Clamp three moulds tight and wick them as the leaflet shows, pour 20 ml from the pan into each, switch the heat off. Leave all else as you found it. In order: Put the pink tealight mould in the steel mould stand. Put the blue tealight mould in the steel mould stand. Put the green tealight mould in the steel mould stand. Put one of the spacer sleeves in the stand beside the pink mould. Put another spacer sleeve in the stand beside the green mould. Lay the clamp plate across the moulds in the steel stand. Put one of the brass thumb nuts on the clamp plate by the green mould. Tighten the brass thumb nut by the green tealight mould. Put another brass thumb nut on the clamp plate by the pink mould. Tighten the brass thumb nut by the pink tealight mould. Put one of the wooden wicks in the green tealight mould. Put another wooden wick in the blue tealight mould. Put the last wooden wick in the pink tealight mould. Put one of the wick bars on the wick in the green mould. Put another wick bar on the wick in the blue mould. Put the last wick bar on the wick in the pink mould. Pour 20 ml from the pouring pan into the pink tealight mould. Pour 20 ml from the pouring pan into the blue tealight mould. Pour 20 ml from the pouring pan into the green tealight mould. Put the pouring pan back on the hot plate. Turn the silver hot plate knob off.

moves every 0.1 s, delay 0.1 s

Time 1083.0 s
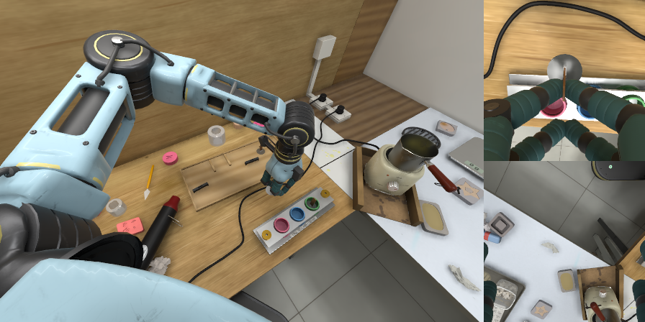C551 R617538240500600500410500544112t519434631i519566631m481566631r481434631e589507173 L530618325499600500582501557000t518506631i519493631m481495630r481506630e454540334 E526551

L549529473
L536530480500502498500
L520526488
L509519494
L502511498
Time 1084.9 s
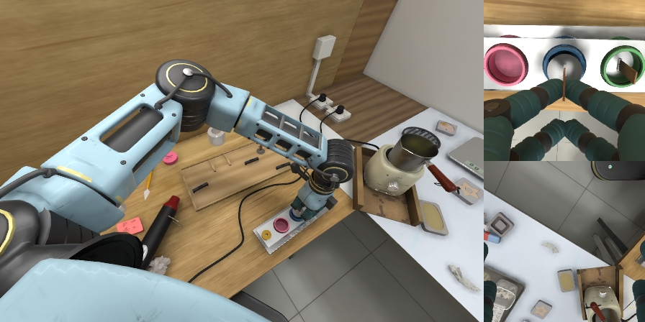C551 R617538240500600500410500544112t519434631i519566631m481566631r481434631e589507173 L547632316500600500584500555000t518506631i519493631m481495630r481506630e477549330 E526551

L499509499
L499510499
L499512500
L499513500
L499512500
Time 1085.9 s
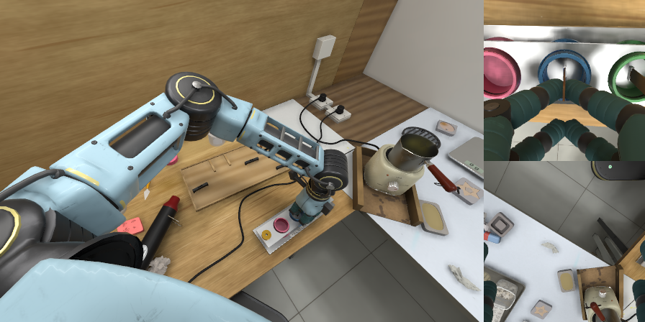C551 R617538240500600500410500544112t519434631i519566631m481566631r481434631e589507173 L548640316499600499583501555000t518506631i519493631m481495630r481506630e479554329 E526551

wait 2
Lt500496498i500507497m500506497r500494497
Lt500501500i500501500m500501500r500501500
Lt500502500i500498500m500498500r500502500
Lt500504500i500496500m500496500r500504500
Lt500507500i500493500m500493500r500505500
Lm500493500
Lr500504500
hold
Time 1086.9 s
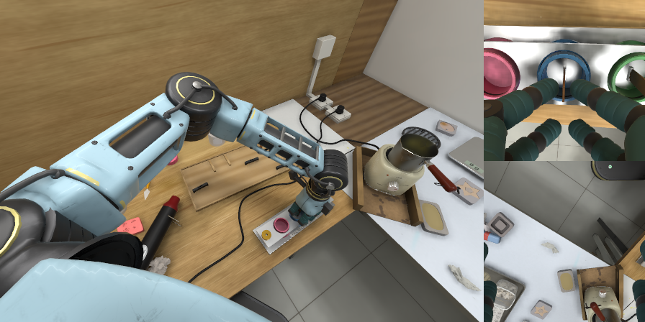C551 R617538240500600500410500544112t519434631i519566631m481566631r481434631e589507173 L548640316499600499583501555011t518514631i519486631m481488631r481512631e479554329 E526551

L498498500
L498496500
L497491502500501500500
L494484506500504500500
L489477514500511500500
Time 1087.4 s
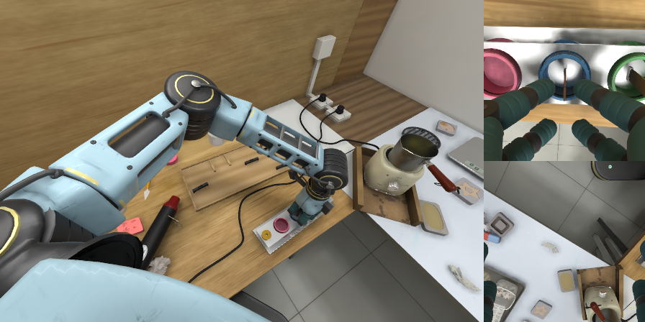C551 R617538240500600500410500544112t519434631i519566631m481566631r481434631e589507173 L547639316499600499583501555013t518514631i519485632m481486631r481514630e478553329 E526551

L481471525500519500500
L474470536500526500500
L467474544500532500500
L464481549500535500500
L462488551500537500500
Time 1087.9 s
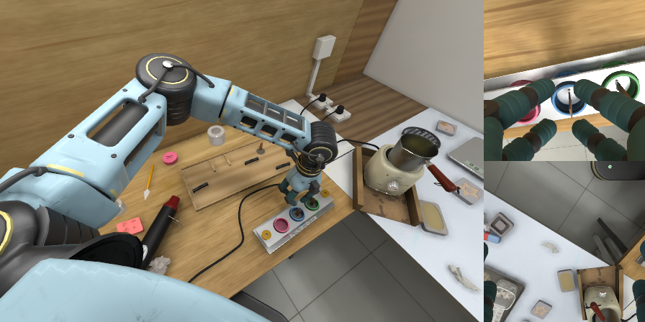C551 R617538240500600500410500544112t519434631i519566631m481566631r481434631e589507173 L539628328499600500596501529013t518514631i519485632m481486631r481514630e467547333 E526551

L462494552500538500500
L462498552500539500500
L462500552500539500500
L462501552501539500500e475501500
L462504552501538499500e479503500
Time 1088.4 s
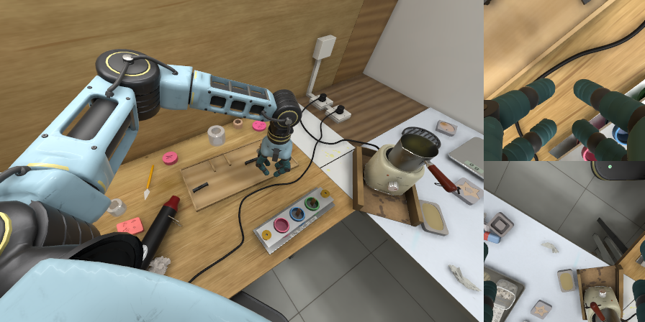C551 R617538240500600500410500544112t519434631i519566631m481566631r481434631e589507173 L522625352499600499595500468013t518514631i519485632m481486631r481514630e450547335 E526551

L462508552501538499500
L463514550500537500500
L466518546500534500500
L472519538501528500500
L479515528501521500500
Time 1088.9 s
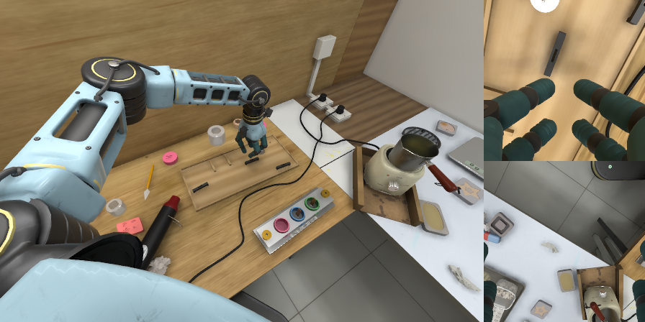C551 R617538240500600500410500544112t519434631i519566631m481566631r481434631e589507173 L509629372500600499569499427013t518514631i519485632m481486631r481514630e446551335 E526551

L487510517501514500500
L493505508
hold
hold
hold
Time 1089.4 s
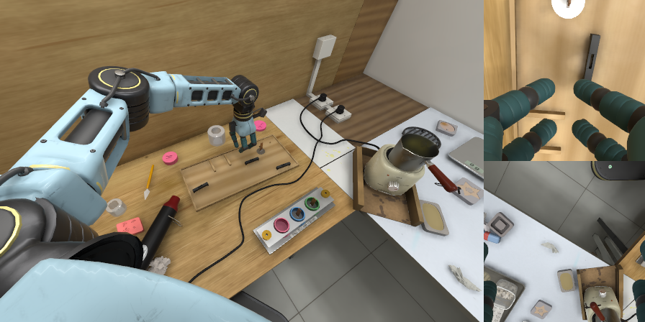C551 R617538240500600500410500544112t519434631i519566631m481566631r481434631e589507173 L503633380500600500552500415013t518514631i519485632m481486631r481514630e446554335 E526551

hold
hold
L500499498
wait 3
B501499500
B508494500
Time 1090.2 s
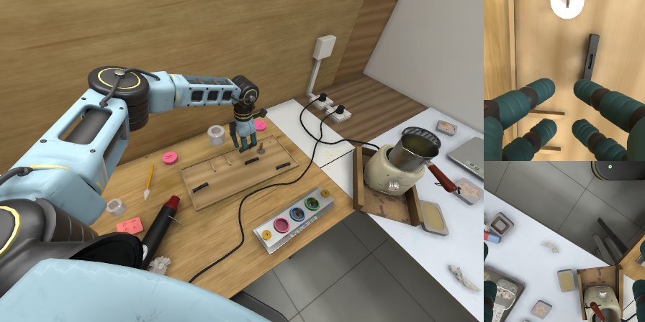C551 R617538240500600500410500544112t519434631i519566631m481566631r481434631e589507173 L503633380500600500552500415013t518514631i519485632m481486631r481514630e446554335 E526551

B520487500
B529480501
L505502502 B531479501
B523484500
B510493500
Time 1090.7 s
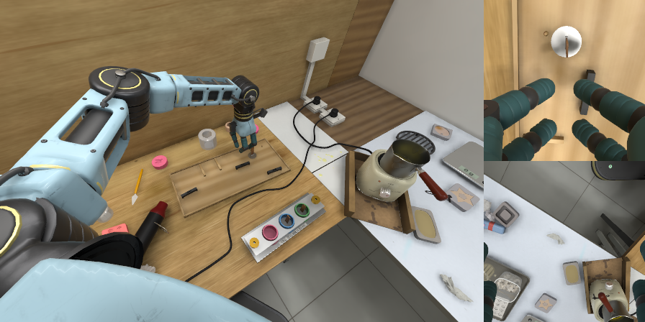C551 R617538240500600500410500544112t519434631i519566631m481566631r481434631e589507173 L503633380500600500552500415013t518514631i519485632m481486631r481514630e446554335 E526551

hold
hold
hold
hold
hold
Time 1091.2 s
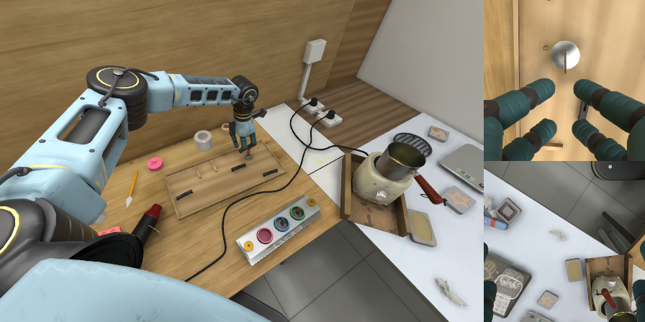C551 R617538240500600500410500544112t519434631i519566631m481566631r481434631e591507174 L504633380500600500552500415013t518514631i519485632m481486631r481514630e448554336 E526551

hold
hold
hold
hold
hold
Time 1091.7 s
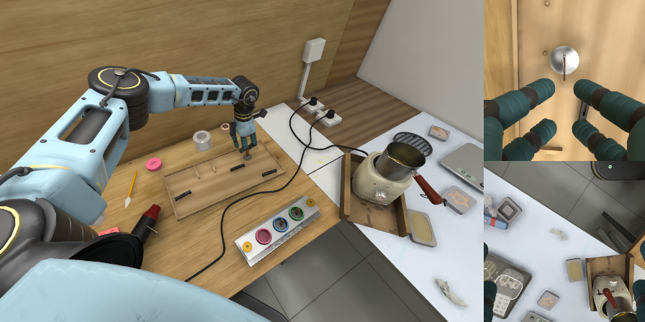C551 R617538240500600500410500544112t519434631i519566631m481566631r481434631e589507173 L504633380500600500552500415013t518514631i519485632m481486631r481514630e446554335 E526551

hold
hold
L499505499
L500511499
L500518499
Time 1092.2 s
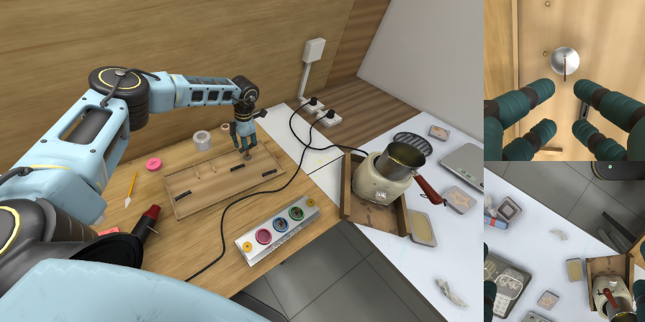C551 R617538240500600500410500544112t519434631i519566631m481566631r481434631e589507173 L503634380500600500552500415013t518514631i519485632m481486631r481514630e446554335 E526551

L500521500
L500518500
L499512499
L499505499
L499502499
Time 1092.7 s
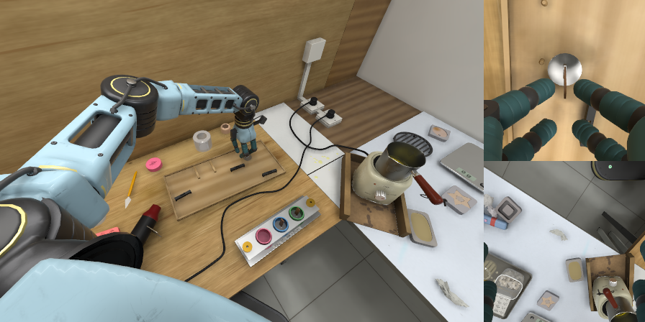C551 R617538240500600500410500544112t519434631i519566631m481566631r481434631e589507172 L504641380500600500552500415013t518514631i519485632m481486631r481514630e449558335 E526551

hold
hold
hold
Lt500495500i500506499m500504500r500497500
hold
Lt500495500i500506500r500497501
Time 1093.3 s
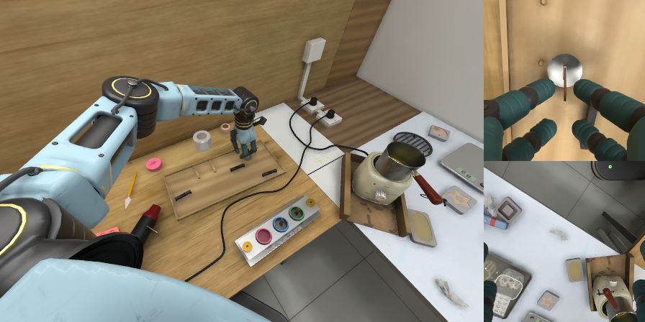C551 R617538240500600500410500544112t519434631i519566631m481566631r481434631e589507173 L504642380500600500552500415011t518514631i519486631m481487631r481514630e449558335 E526551

Lt500495500i500505500m500504500r500496500
Lt500495500i500505500m500504500r500496500
Lt500495500i500505500m500504500r500495500
Lt500500499i500501500m500504501
Lt500501499i500500499r500496500
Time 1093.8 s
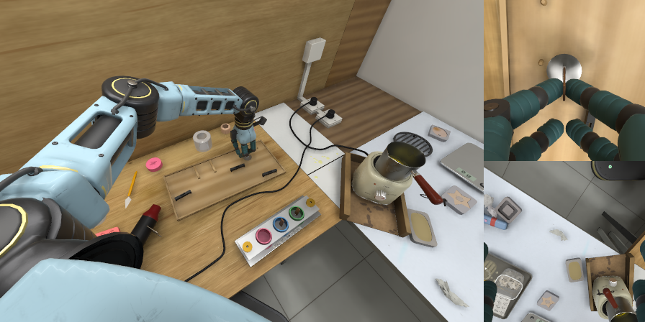C551 R617538240500600500410500544112t519434631i519566631m481566631r481434631e589507173 L504642380500600500552500415000t518507632i519492632m481493631r481508631e449558335 E526551

Lt500495498i500507497m500503498r500497498
Lt500491497i500511495m500508495r500492496
Lt500489496i500515493m500512493r500488494
hold
Li500515493
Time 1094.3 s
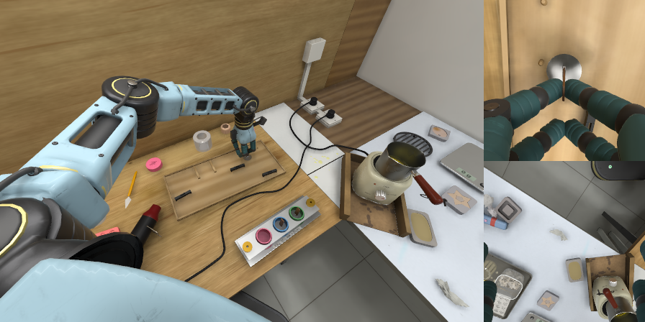C551 R617538240500600500410500544112t519434631i519566631m481566631r481434631e589507173 L504642380500600500552500415000t518506631i519493631m481495630r481506630e449558335 E526551

L499497499
L499494499
L499485499
L500475498
L500464494500497500500
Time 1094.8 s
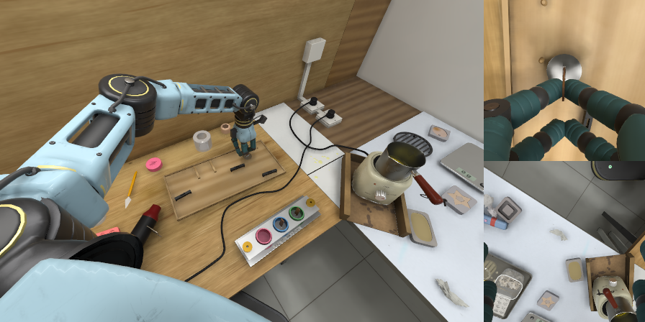C551 R617538240500600500410500544112t519434631i519566631m481566631r481434631e589507173 L504639380500600500552500415000t518505631i519493631m481495630r481506630e448557335 E526551

L502456486500493500500
L505454474500486500500
L507457461500479500500
L510466448499471500500
L511475440499466500500e488481497
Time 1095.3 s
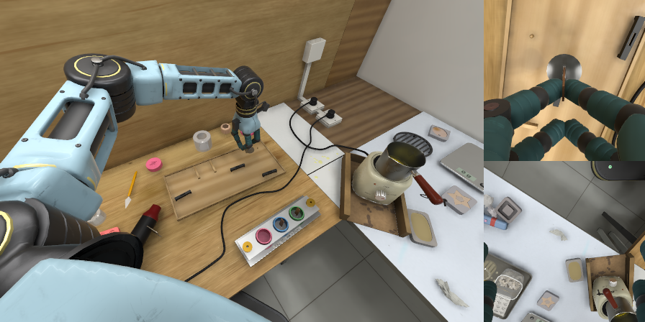C551 R617538240500600500410500544112t519434631i519566631m481566631r481434631e589507173 L506621371500600501567501426000t518505631i519493631m481495630r481506630e441548335 E526551

L512484435499464500500
L513491433499463501500
L513496432498462500500
L513499432498462500500
L513500432498462500500
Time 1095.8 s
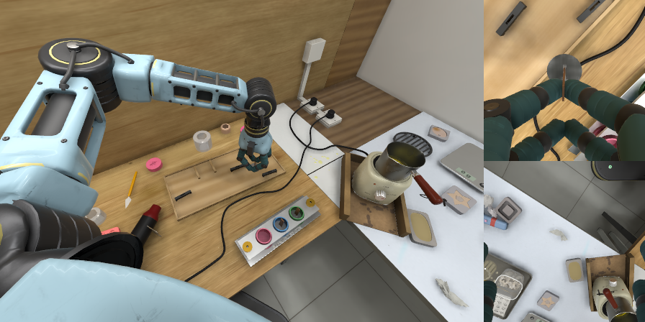C551 R617538240500600500410500544112t519434631i519566631m481566631r481434631e589507173 L512616343500600501595500470000t518505631i519493631m481495630r481506630e437542334 E526551

L513502432499462500500
L513506432499462500500e526495502
L512511433499463500500e532499502
L511519436499465500500
L510525442499468500500
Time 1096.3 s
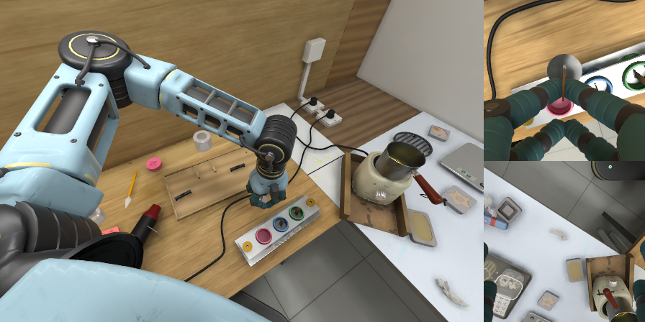C551 R617538240500600500410500544112t519434631i519566631m481566631r481434631e589507173 L517618315500600501597500525000t518505631i519493631m481495630r481506630e445540334 E526551

L508528454499474500500
L506527466499481500500
L503522480499489499500
L500516490
L499509497
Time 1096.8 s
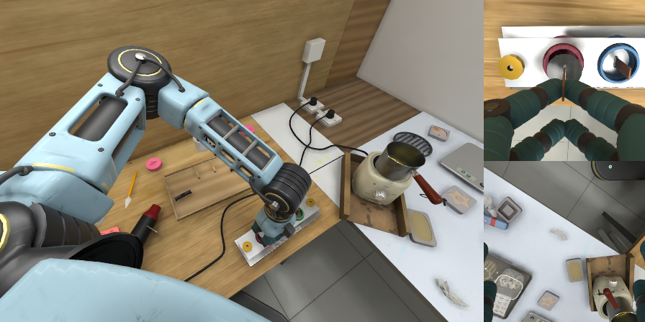C551 R617538240500600500410500544112t519434631i519566631m481566631r481434631e589507173 L520629299499600500585500553000t518505631i519493631m481495630r481506630e458546335 E526551

hold
L499501499
hold
hold
hold
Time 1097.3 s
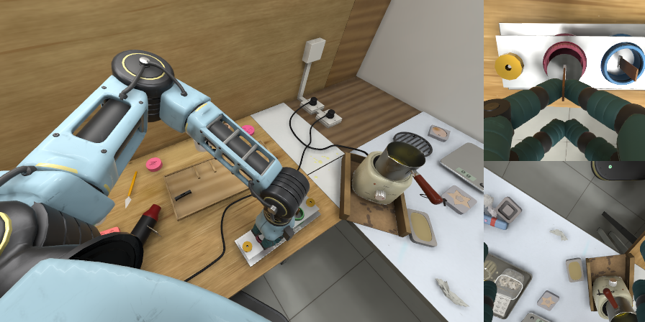C551 R617538240500600500410500544112t519434631i519566631m481566631r481434631e589507173 L520631298500600500584500554000t518505631i519493631m481495630r481506630e459547335 E526551

hold
hold
hold
L498500501
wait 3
L499499499
hold
L499500499
L499502500500499501500
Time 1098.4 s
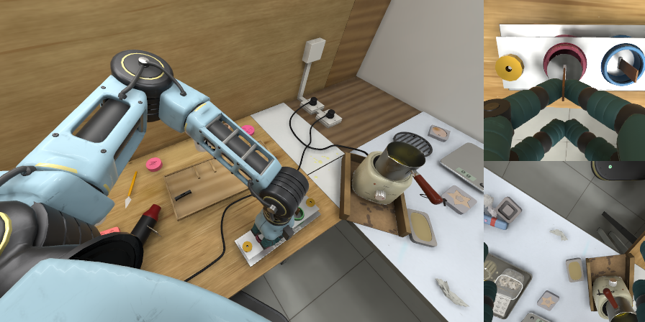C551 R617538240500600500410500544112t519434631i519566631m481566631r481434631e589507173 L520631299500600500584500554000t518505631i519493631m481495630r481506630e459547335 E526551

L500505501499499502500
L500506501
L500508501
L499509500
L498511500
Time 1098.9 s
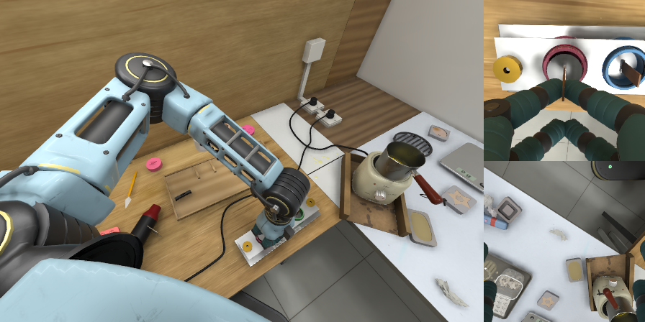C551 R617538240500600500410500544112t519434631i519566631m481566631r481434631e589507173 L520633299498600499584502555000t518505631i519493631m481495630r481506630e460549335 E526551

L498513499
L498513499
L499511499
L499508500
L499504500
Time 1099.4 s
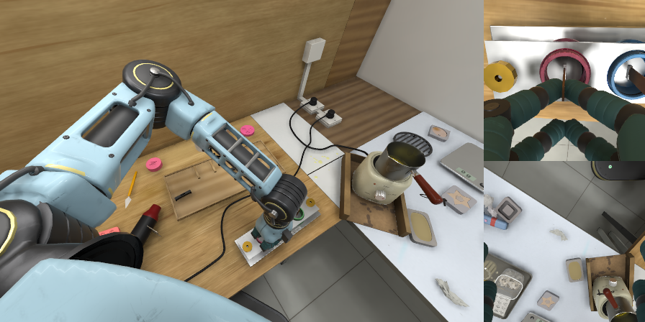C551 R617538240500600500410500544112t519434631i519566631m481566631r481434631e589507173 L520639299498600499584502555000t518505631i519493631m481495630r481506630e461552334 E526551

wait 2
Lt500494498i500512495m500508496r500492496
Lt500498499i500504498m500503499r500497499
Lt500501500i500499500m500499500r500501500
Lt500503500i500497500m500497500r500503500
Lt500505500i500495500m500495500r500505500
Lt500511499i500490499m500492500r500508500
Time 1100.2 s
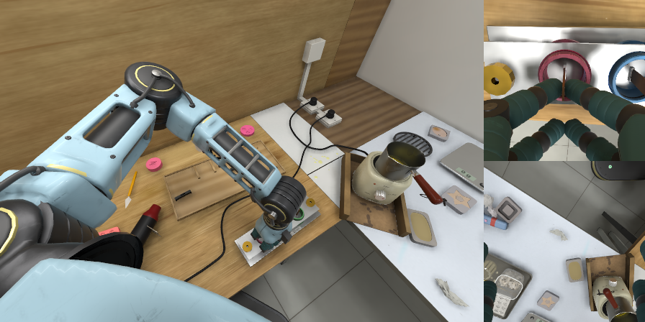C551 R617538240500600500410500544112t519434631i519566631m481566631r481434631e589507173 L520639299498600499584502555001t518508631i519491632m481492631r481508631e461552334 E526551

Lt500508499i500493499m500492500
Lt500505500i500496500
Li500499500r500503500
hold
hold
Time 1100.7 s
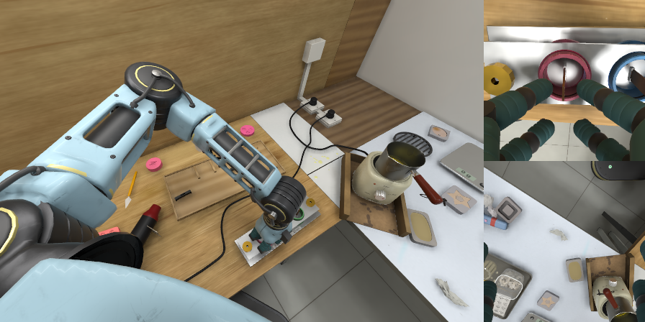C551 R617538240500600500410500544112t519434631i519566631m481566631r481434631e589507173 L520639299498600499584502555017t518517631i519483631m481484631r481516631e461552334 E526551

L499497500
L498494500500501500500
L495487504500504500500
L490479510500508500500
L480472521500516500500e469478502
L470469531500523499500e454475500
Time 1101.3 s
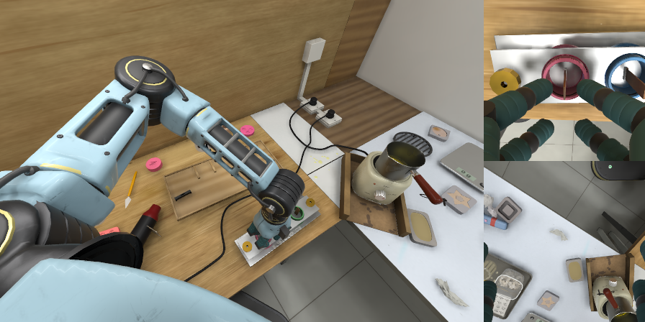C551 R617538240500600500410500544112t519434631i519566631m481566631r481434631e589507173 L518634301498600499587502549017t518517631i519483631m481484631r481517631e458550335 E526551

L460473539500530499500e443477496
L452478543500535500500
L447486543500538500500
L443492541500539500500
L440497538500539500500
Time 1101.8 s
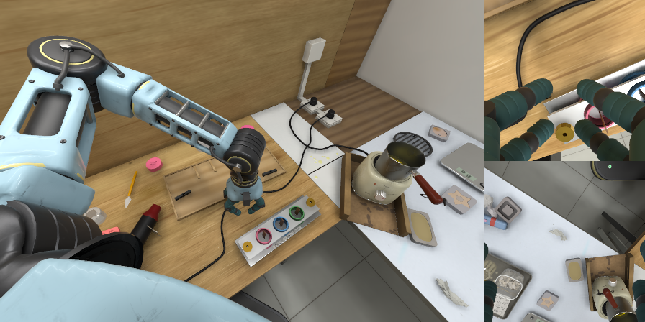C551 R617538240500600500410500544112t519434631i519566631m481566631r481434631e589507173 L498624320500600500600500499017t518517631i519483631m481484631r481517631e428542331 E526551

L439500534500539500500
L437502531500539500500
L435505528500540501500
L434511524501539501500
L435517519501538501500
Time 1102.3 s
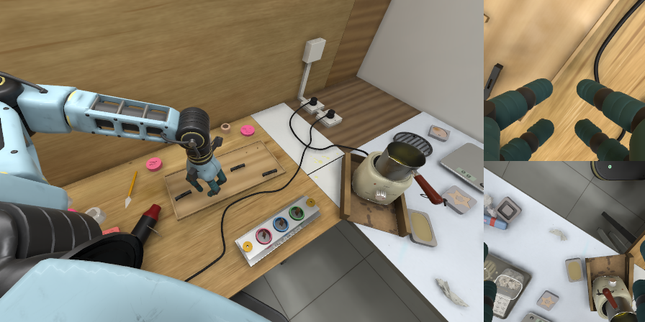C551 R617538240500600500410500544112t519434631i519566631m481566631r481434631e589507173 L475625333500600500586499449017t518517631i519483631m481484631r481517631e406546319 E526551

L441523514500534501500
L450525510500529501500
L464522506500520501500
L478517503501512501500
L489509502501506501500
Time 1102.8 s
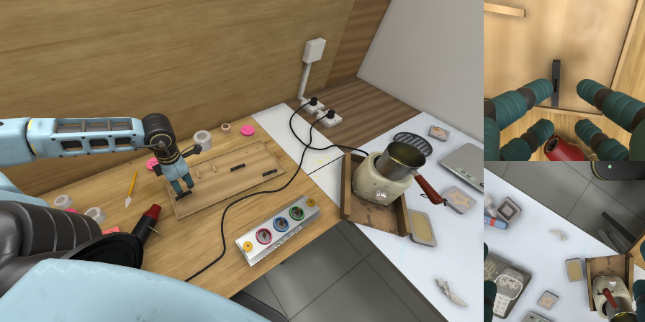C551 R618538240500600500410500544112t519434631i519566631m481566631r481434631e590507173 L454634339500600499557499418017t518517631i519483631m481484631r481517631e392553303 E526551

L496504500
hold
L499500499
hold
hold
L499504500
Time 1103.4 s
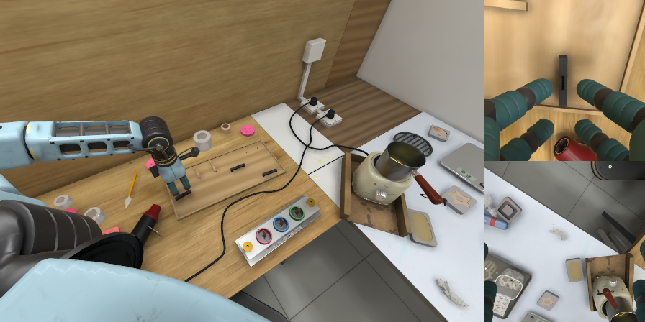C551 R617538240500600500410500544112t519434631i519566631m481566631r481434631e590507173 L452636339500600500554500416017t518517631i519483631m481484631r481517631e391554301 E526551

L499510500
L499520500
L499527500
L499528499
L499524499
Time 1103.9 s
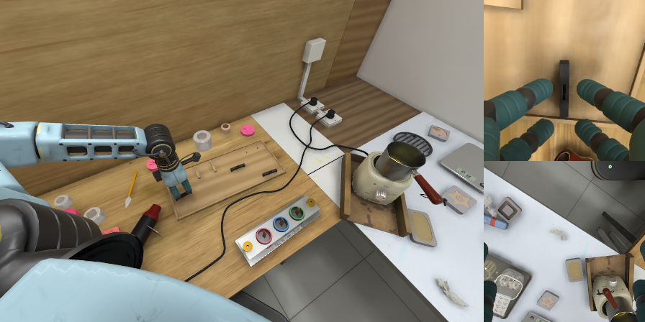C551 R617538240500600500410500544112t519434631i519566631m481566631r481434631e590507173 L452643340499600500554500416017t518517631i519483631m481484631r481517631e393554304 E526551

L500517499
L500511499
hold
hold
hold
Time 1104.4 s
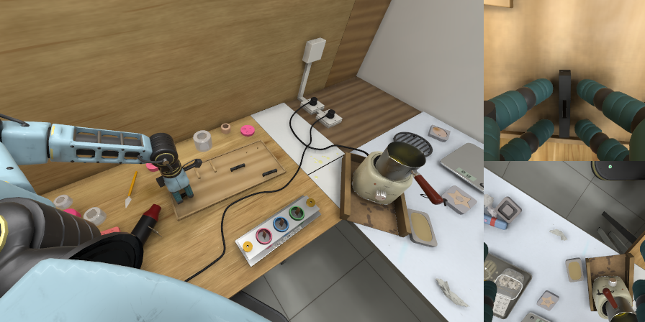C551 R617538240500600500410500544112t519434631i519566631m481566631r481434631e590507173 L452649340500600500554500416017t518517631i519483631m481484631r481517631e395554308 E526551

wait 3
L500500499
hold
hold
L500499499t500495500i500505500m500504500r500496500
hold
Lt500495500i500505500r500496500
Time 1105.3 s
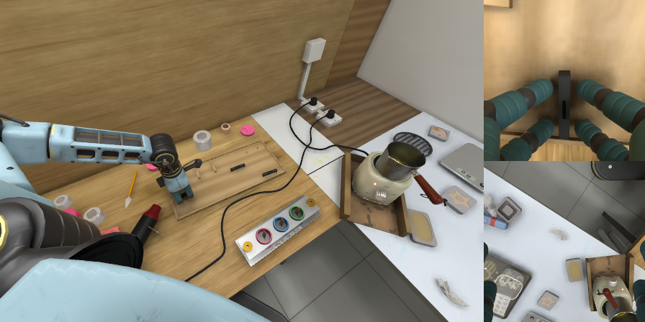C551 R617538240500600500410500544112t519434631i519566631m481566631r481434631e590507173 L452649339500600500554500416016t518516631i519484631m481484631r481516631e395554308 E526551

Lt500495500i500505500m500504500r500496500
Lt500495500i500505500m500504500r500496500
L500500499t501500500i500501500r500496501
Lt500498499i500503499m500501500r500499500
Lt500494497i500508496m500506497r500494497
Lt500491496i500513494m500511495r500489494
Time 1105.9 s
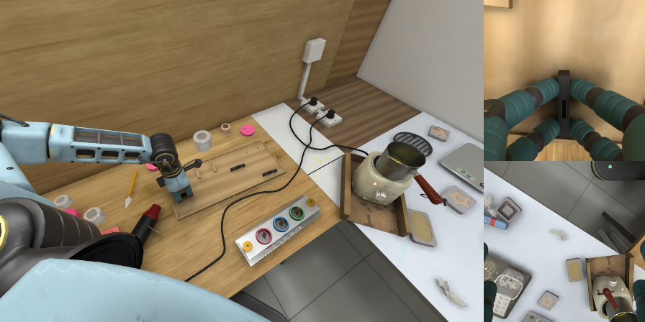C551 R617538240500600500410500544112t519434631i519566631m481566631r481434631e590507173 L452649339500600500554500416007t519511632i519488632m481489631r481511632e395554308 E526551

Lt500490496i500514493m500512494r500488494
Li500514494
Lm500511495
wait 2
L500497499
L500493499
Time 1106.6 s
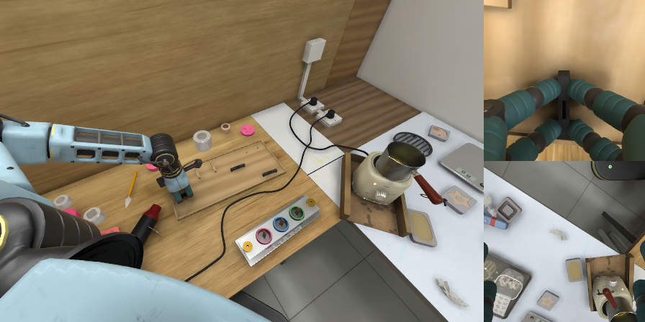C551 R617538240500600500410500544112t519434631i519566631m481566631r481434631e590507173 L452649339500600500554500416004t519509631i519489631m481490630r481510630e395554308 E526551

L500483499
L501473499500499500500
L507462498500496500500
L517454496500492500500
L532454493499485500500
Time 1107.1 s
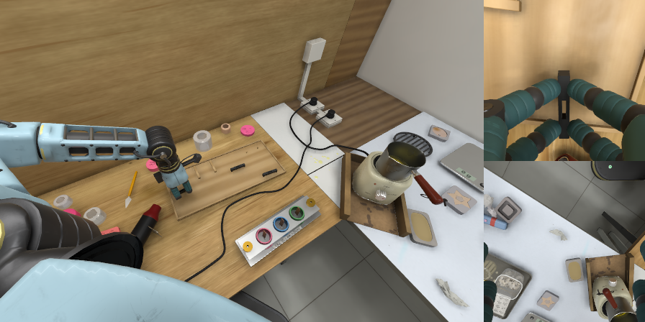C551 R617538240500600500410500544112t519434631i519566631m481566631r481434631e590507173 L453641339500600500555500416004t519509631i519489631m481490630r481510630e393554304 E526551

L547458490499477500500
Re500500500 L561468487499470500500e532490541
L570477485500466500500
L576487483500464500500
L579494483500462500500
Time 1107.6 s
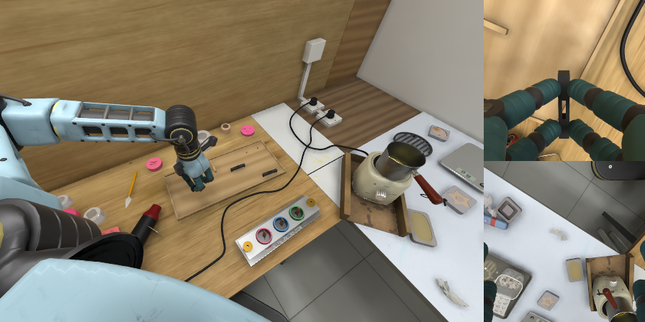C551 R617538240500600500410500544112t519434631i519566631m481566631r481434631e590507173 L473625335499600500580501440004t519509631i519489631m481490630r481510630e402550315 E526551

L580498482500461499500e575494544
L580499482500461499500
L580500482500461499500
L580502482500461499500
L579507483500462498500
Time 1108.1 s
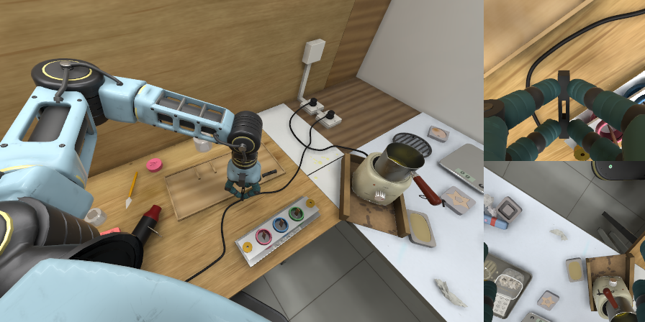C551 R617539240500600500410500544112t519434631i519566631m481566631r481434631e589507173 L506625328498600500600502492004t519509631i519489631m481490630r481510630e434549333 E526551

L577512484501463498500e576510501
L569518485501466498500
L558522487501471499500
L542520491501479499500
L527515494501486498500
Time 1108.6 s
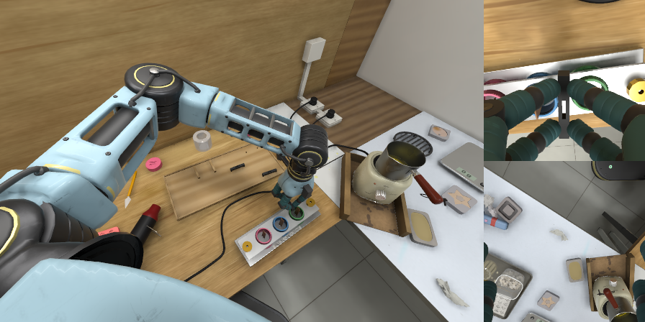C551 R617538240500600500410500544112t519434631i519566631m481566631r481434631e589507173 L537629321499600499590502543004t519509631i519489631m481490630r481510630e465553334 E526551

L514509497
hold
hold
hold
hold
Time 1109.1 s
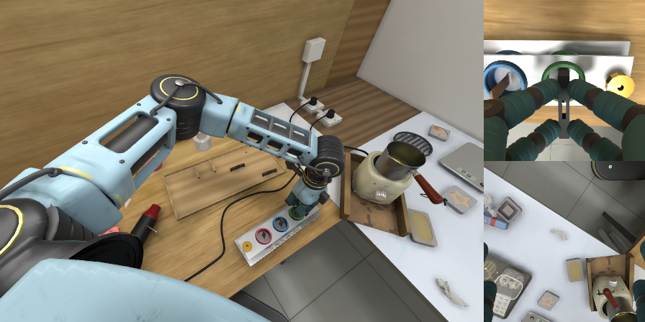C551 R617538240500600500410500544112t519434631i519566631m481566631r481434631e589507173 L545633320500600500584500554004t519509631i519489631m481490630r481510630e472556331 E526551

hold
hold
L498500500
hold
L498500500
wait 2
L498501500
L498503500500500501500
L498505500
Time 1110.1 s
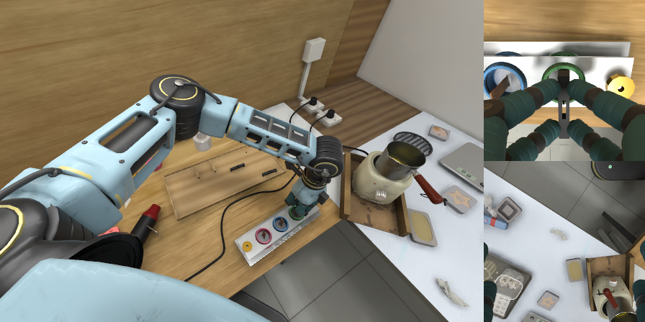C551 R617538240500600500410500544112t519434631i519566631m481566631r481434631e589507173 L545633320500600500584500554004t519509631i519489631m481490630r481510630e472556331 E526551

L498507500
L498509500
L499511500
L499513500
L499514500
